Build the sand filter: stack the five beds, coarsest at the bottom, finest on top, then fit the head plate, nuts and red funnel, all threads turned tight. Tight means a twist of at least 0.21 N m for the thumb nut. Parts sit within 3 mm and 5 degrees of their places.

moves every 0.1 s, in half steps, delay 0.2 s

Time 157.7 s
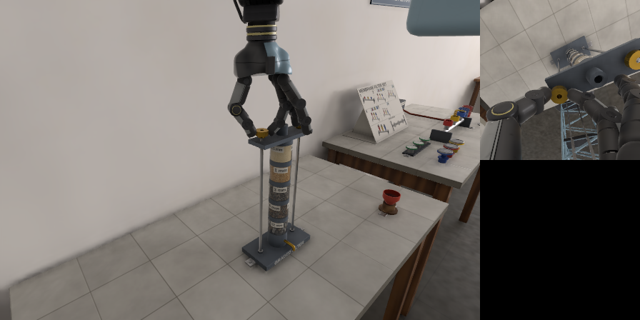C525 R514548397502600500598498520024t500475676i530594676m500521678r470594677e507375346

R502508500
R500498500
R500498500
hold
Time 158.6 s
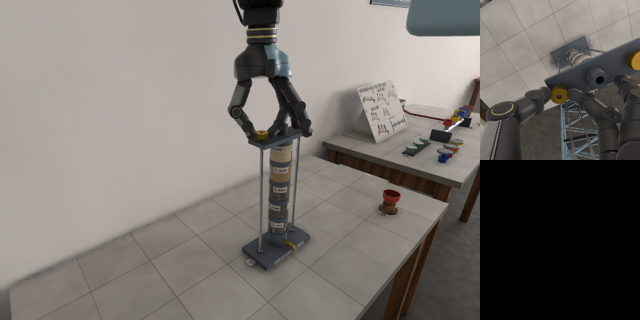C525 R514549397502600500598498520024t500475676i530594676m500521678r470594677e507375346

R502500500500604500500t500515495
R502500498500604500500
R502500498500602500500
R502500500500600500500
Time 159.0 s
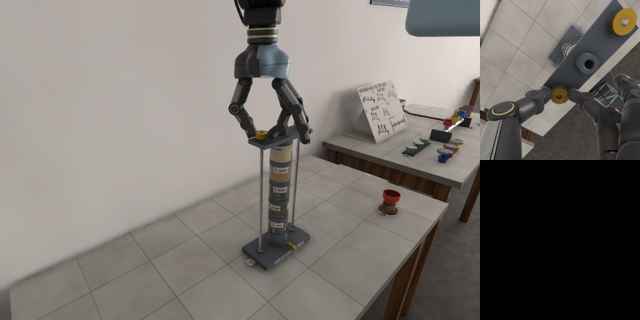C525 R514549397501600499597498475023t500475676i530594676m500521678r470595676e501378343

R502500500500598500500
R502500500500598500500
R500500498500598498500
R500500498500596498500
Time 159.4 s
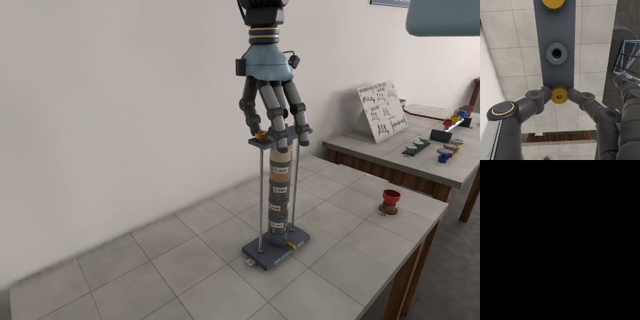C525 R514549396500600498556498417023t500475676i530594676m500521678r470595676e493383337

R500500498502596500500
R500500498502594500500
R500500498500592500500e466532471
R500500498500590500500
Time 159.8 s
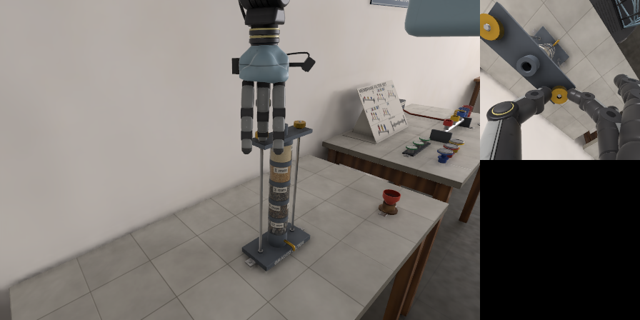C525 R514549396500600499491499400023t500475676i530594676m500521678r470595676e487388332

R500500500500590500500
R500500500500590500500
R500500500500590500500
R500500498500588500500
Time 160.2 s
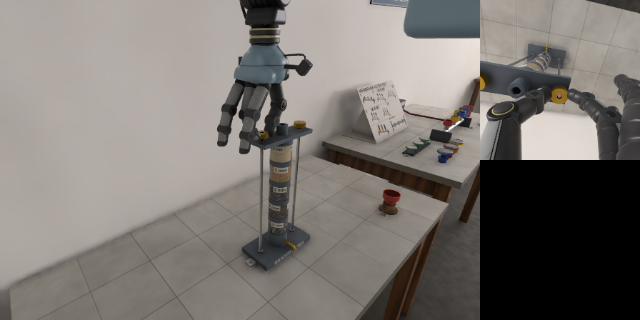C525 R514549396499600499427499432023t500475676i530594676m500521678r470595676e481393327

R500500498500588500500e481518482
R500500500500588500500
R500500500500586500500
R500500500500586500500
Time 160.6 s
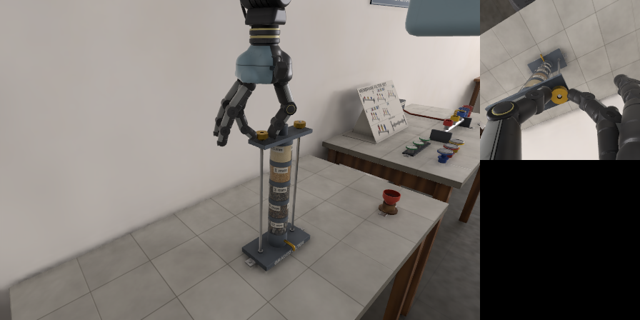C525 R514549396499600500401499488023t500475676i530594676m500521678r470595676e478396324

R500500500500586500500
R500500500500588500500
R500500500500588500500e485518483
R500500500500586500500
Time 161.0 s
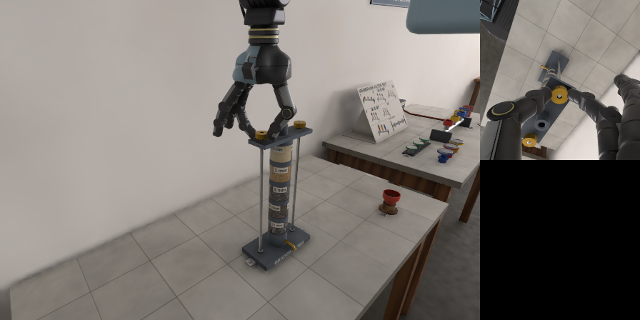C525 R514549396499600501412499548023t500475676i530594676m500521678r470595676e475399321

R500500500500584500500
R500500500500584500500
R500500500500584500500
R500500500500584500500e480532478
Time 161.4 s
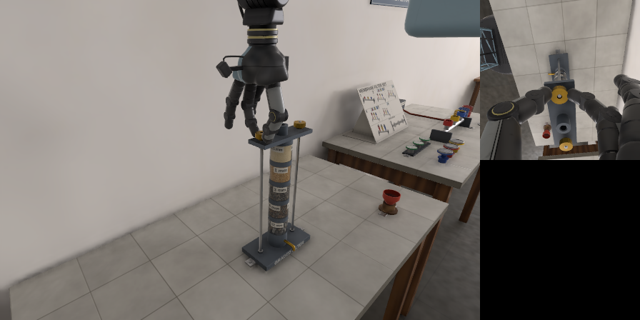C525 R513549396500600502455498589023t500475676i530594676m500521678r470595676e473403318

R500500500500572500500
R500500498500540500500
hold
hold
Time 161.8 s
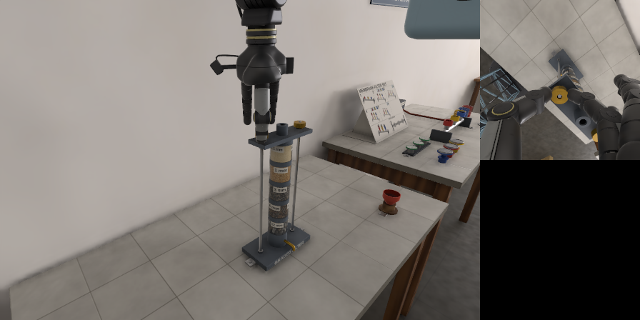C525 R513549396501600502507498600023t500475676i530594676m500521678r470595676e470408315

R500500498500500500500
hold
hold
Rt500508498m500485495
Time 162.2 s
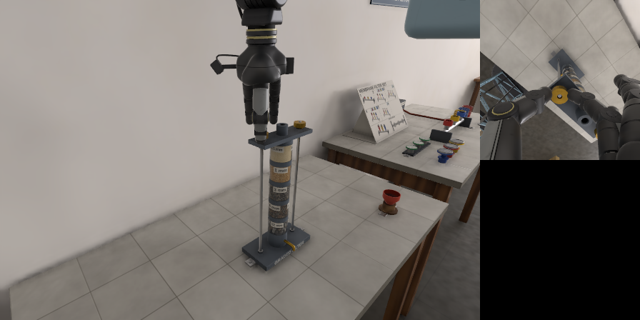C525 R513549396501600502510498599023t500475676i530594676m500521678r470595676e470408315

R500500498498496500500t500501499m500497499
Rt500499500m500501500
R500500500500490500500
R502498500500464500500t500499500
R502494500498434500500t500499500m500500499e505490506
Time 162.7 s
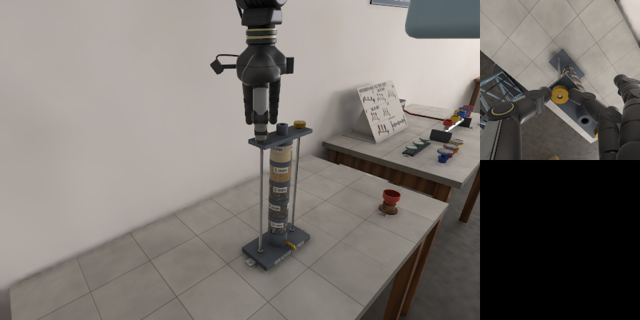C525 R513549396501600501509499600026t500474676i530594676m500523679r470595676e470408315

R504492500496416500500t500495500m500503500
R502492500498412500500t500493500i500514493m500507499r500513493
R500494500498412500500i500517491r500520489
R500496500500414500500t500498500i500517490m500504500e509486507
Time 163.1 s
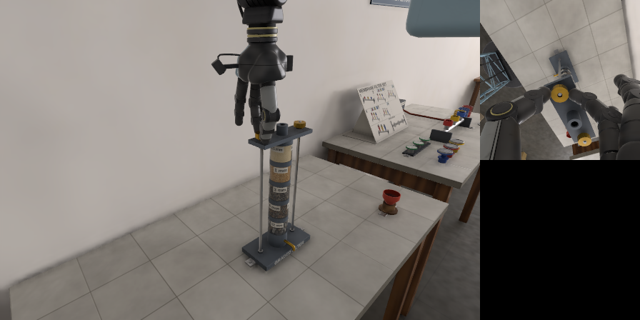C525 R514549396501600501478499597028t500473676i530594676m500524678r470595676e471406316

R500498500500414500500i500516489m500501500r500515490
R500500500500414500500i500514489m500499500r500511491
R502500500500412500500i500511491r500509493
R502500500500412500500r500506495
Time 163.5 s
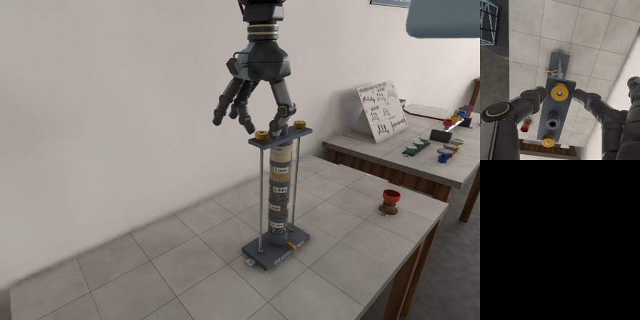C525 R514548396500600500420500560040t500468676i530613666m500531678r470615665e473402318

R500498500500412500500i500503497e509486509
R500498500500414500500
R500500500500414498500r500502498
R502500500500414498500i500501500
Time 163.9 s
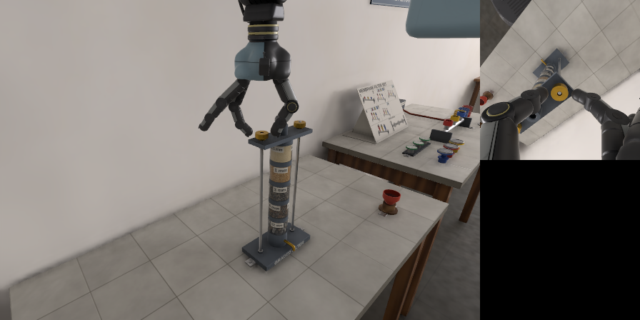C525 R514547396500600500400500502039t500468676i530623657m500530678r470623658e476398321

R500500500500412500500e528468524
R502500500500412500500
R502500500500412500500
R502500500498412500500
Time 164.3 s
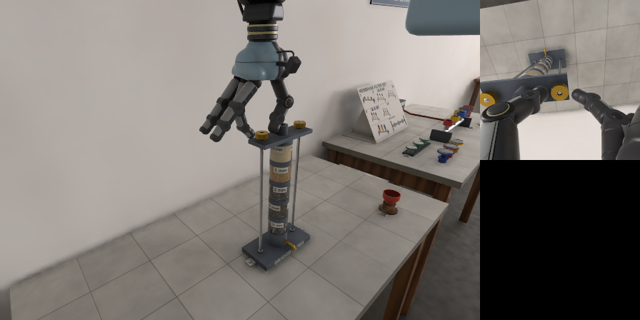C525 R514548396500600500417501444039t500468676i530626656m500530678r470622659e479394324

R500498500500410500500
R500498500500410500500
R502500500500410500500
R500500500500410500500
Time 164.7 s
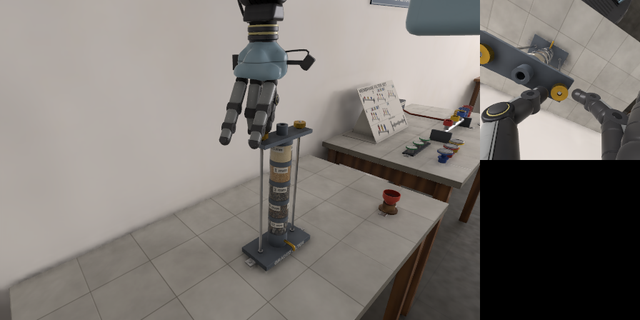C525 R514548396500600500459500409039t500468676i530625657m500530678r470623659e485389328

R500500500500408500500
R500500500500406500500
R502500500500406500500
R502500500500406500500
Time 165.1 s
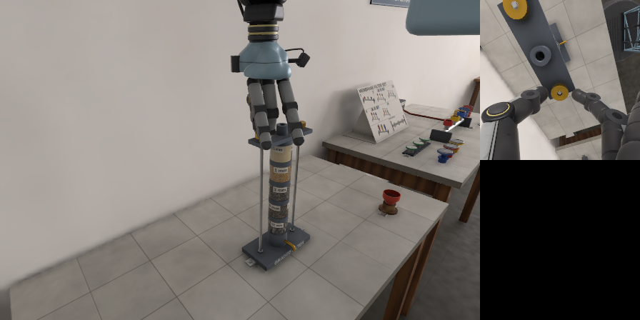C525 R514548396500600500530500405039t500468676i530625657m500530678r470623659e491383333

R500498502500406500500
R500498500500404500500
R500502500500402500500
R502510500500400500500
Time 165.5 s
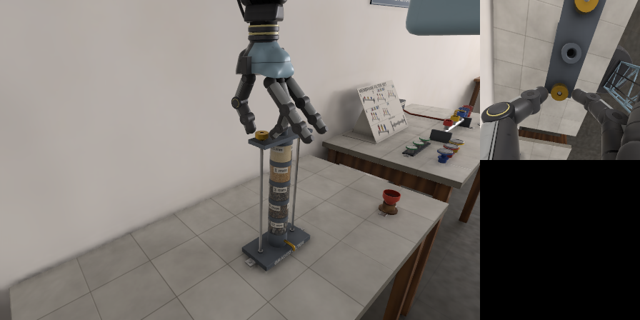C525 R514548396500600500578500438039t500468676i530625657m500530678r470623659e498379339

R502514502500406500500
R500510502500438500500
R500504500
hold
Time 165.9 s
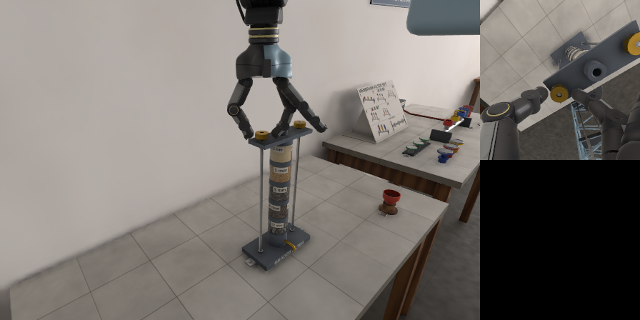C525 R514549396500600500599500511039t500468676i530625657m500530678r470623659e507375346

hold
Rt500502500m500499500r500502498
R502500500500502500500t500505500m500495500
hold
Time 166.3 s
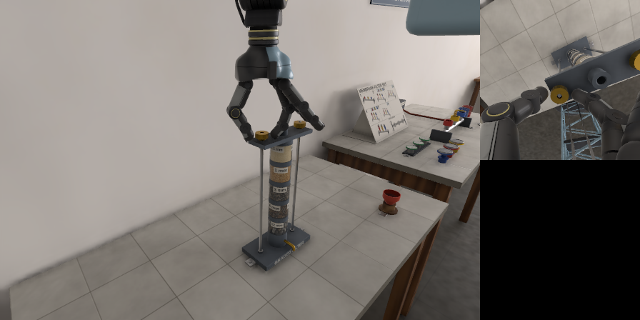C525 R514550396500600500598500521039t500468676i530625657m500530678r470623659e508375348

R500500500500504500500t500505500
R500500500t500501500m500495500
R500500500500510500500t500499500
R502500500500542500500t500499500m500495500
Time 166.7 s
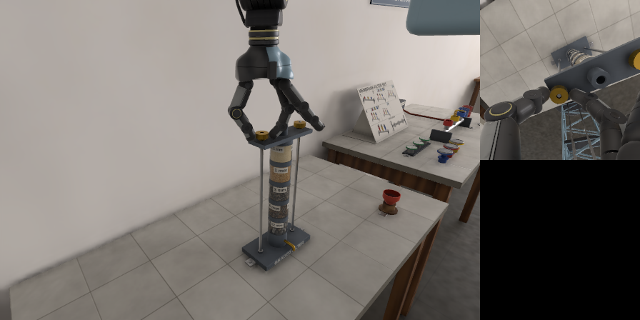C525 R514550396500600500598500520030t500472676i530625657m500526678r470622660e508375348

R500500500500580500500t500503499m500497499
R500500500500600500500t500509497i500497502m500490496r500500499
R498500498500600500500t500514496i500493506m500483493r500496503
R500500498500598500500t500514495i500492507m500479491r500493506
